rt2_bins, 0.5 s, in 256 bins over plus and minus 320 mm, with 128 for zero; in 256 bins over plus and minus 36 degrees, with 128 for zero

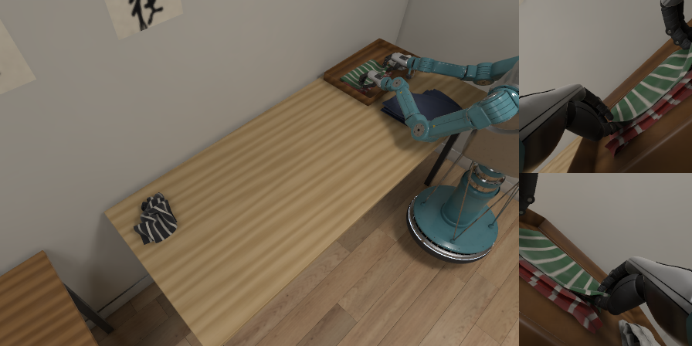R 720 -97 48, 55 0 -83, 83 1 55, 6, tips 15 37 124, 21 58 125, 4 58 125. L 707 108 46, 55 1 -84, -84 -1 -55, 5, tips 15 -37 124, 21 -58 125, 4 -58 125. Base. Camera -110 1515 1223, 48 -40 -78, -66 -76 -2

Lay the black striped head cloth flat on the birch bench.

0 129 128 130 128 131 128 196 128 125 128 128 131 128 128 131 128 129 128 129 128 131 128 198 128 131 128 128 125 128 128 125 128 128 128 128
